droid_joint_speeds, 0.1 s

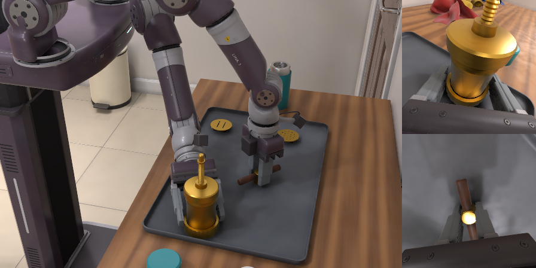R joints -5 61 25 60 0 34 141, 539 -147 23, 0 0 -100, 70 -71 0, 25. L joints -48 75 41 35 155 39 13, 445 -325 33, 39 -83 -40, -91 -42 0, 73. Torso joints 798. Base. Camera 643 -1090 749, -21 81 -55, 97 25 0

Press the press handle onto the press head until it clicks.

[0.00, -0.29, 0.03, 0.20, 0.00, 0.07, 0.00, 1.00, 0.00, 0.00, 0.00, 0.00, 0.00, 0.00, 0.00, 0.33, 0.000, 0.000, 0.000, 0.00]
